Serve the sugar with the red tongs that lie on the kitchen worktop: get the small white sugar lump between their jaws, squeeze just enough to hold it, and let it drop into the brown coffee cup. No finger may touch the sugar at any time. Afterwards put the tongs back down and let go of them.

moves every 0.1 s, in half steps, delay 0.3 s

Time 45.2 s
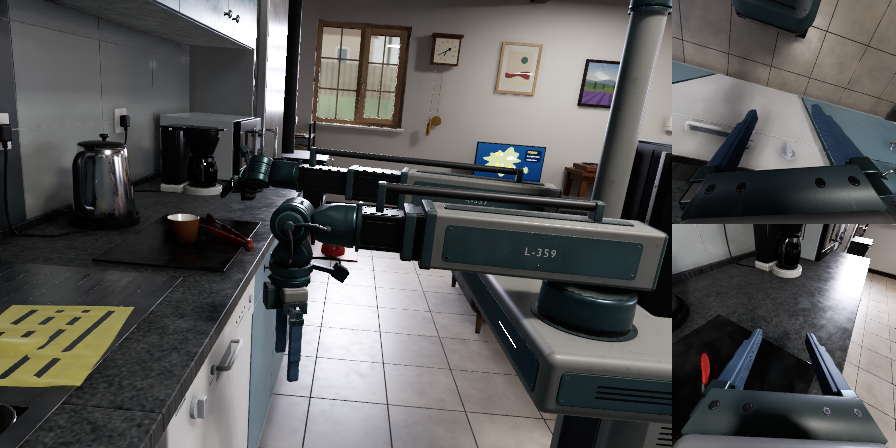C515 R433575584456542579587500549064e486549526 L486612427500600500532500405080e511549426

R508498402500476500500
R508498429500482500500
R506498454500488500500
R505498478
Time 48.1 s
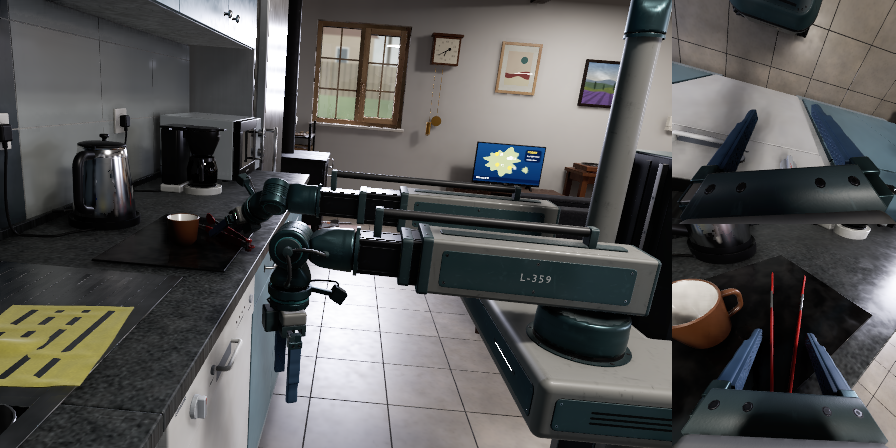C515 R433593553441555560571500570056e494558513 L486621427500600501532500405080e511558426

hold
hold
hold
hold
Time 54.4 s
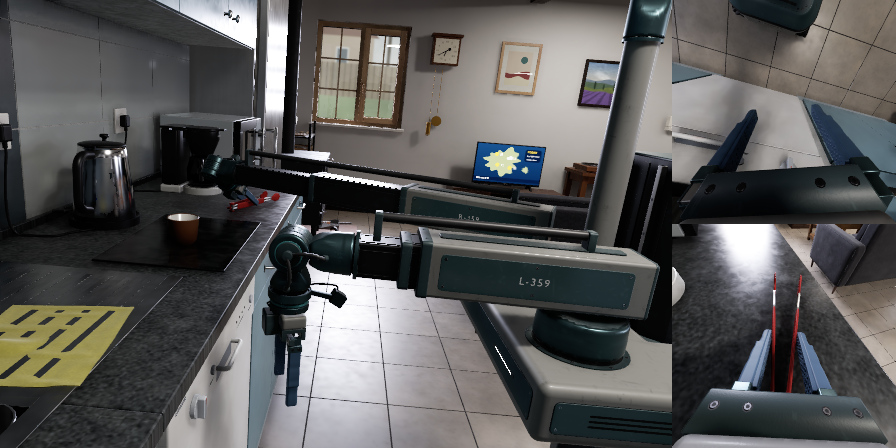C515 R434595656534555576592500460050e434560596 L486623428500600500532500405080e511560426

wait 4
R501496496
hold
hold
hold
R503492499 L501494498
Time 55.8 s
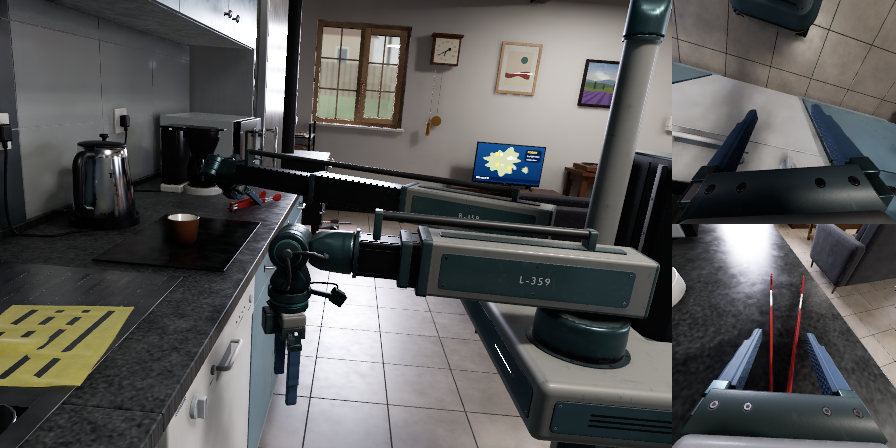C515 R434593656534555576592500460064e434557595 L486621427500600500532500405080e511557426

R503440499e497456497 L501438498e498456499
R503442499e498456499 L503438499e500456500
R503446499e498456499 L503440499e500456500
R501446498e498456499 L503440499e500456500
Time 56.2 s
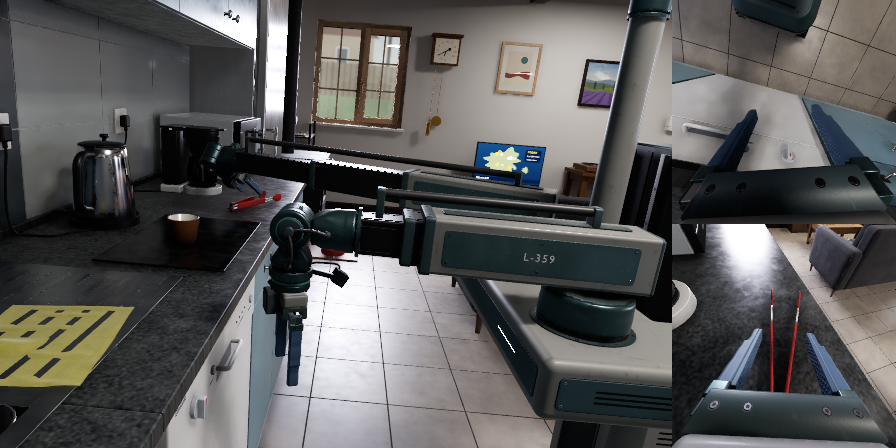C515 R434582656534554577592500460064e434547595 L486611428500600501532500405080e511547426

R500446500e497456501 L501440498e498456499
R503454499e499456502 L501448498e498456499
R503466499e501462504 L503460499e500462500
hold
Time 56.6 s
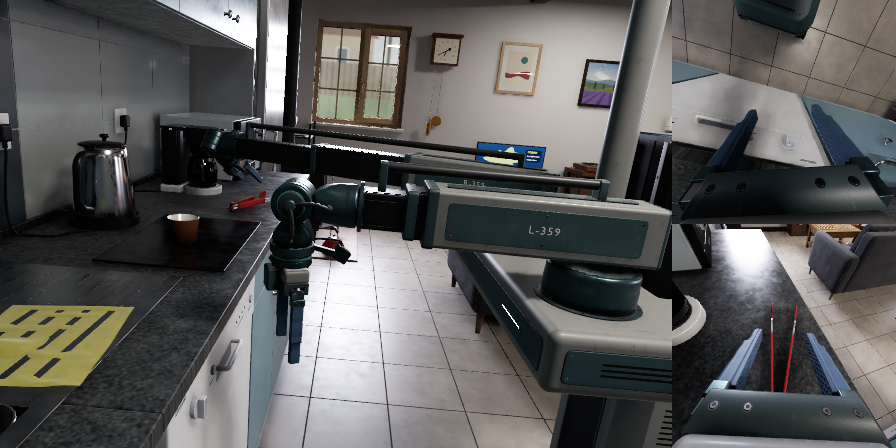C515 R434572656534553577592500460064e434537595 L486601427500600500532500405080e511537426

hold
hold
hold
hold
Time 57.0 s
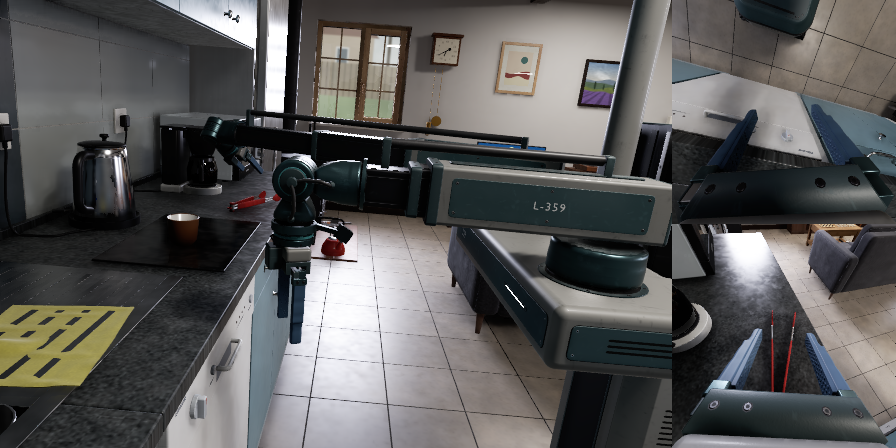C515 R434567656534555576592500460064e434532595 L486595427500600500532500405080e511532426

hold
hold
hold
hold
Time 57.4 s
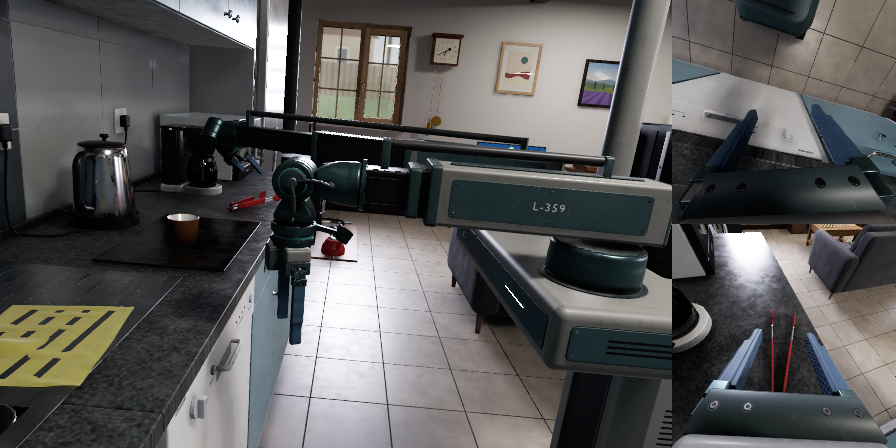C515 R434567656534555576592500460064e434532595 L486595427500600500532500405080e511532426

hold
hold
hold
hold
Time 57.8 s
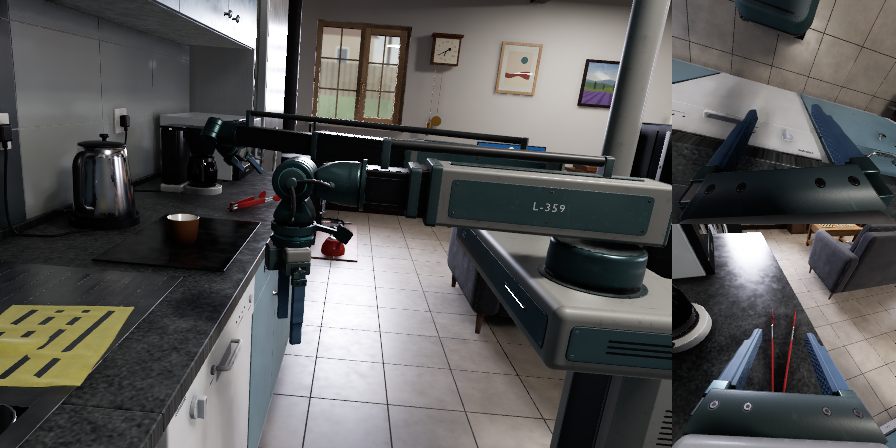C515 R434567656534555576592500460064e434532595 L486595427500600500532500405080e511532426

done
